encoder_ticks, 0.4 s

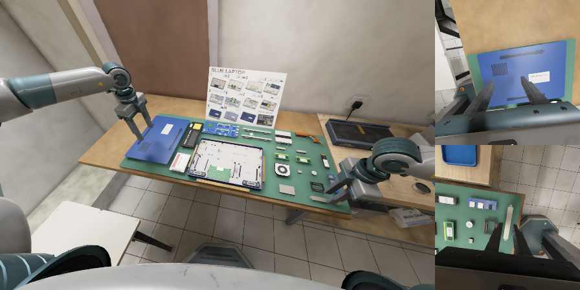R joints 108 81 -125 138 -101 76 -25, 372 -402 58, 0 0 -100, -99 14 0, 28. L joints 95 58 -99 100 -89 85 -56, 601 383 120, 0 1 -100, 99 -14 0, 76. Torso joints 725. Base. Camera 132 6 597, 65 5 -76, 8 -100 0
3278,2969,627,3616,898,2918,1766,28,3129,2703,926,3186,1041,3017,1414,76,725,0,0,2048

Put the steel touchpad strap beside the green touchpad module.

3227,2962,625,3605,855,2885,1774,28,3130,2703,926,3187,1041,3017,1414,76,724,0,0,2048
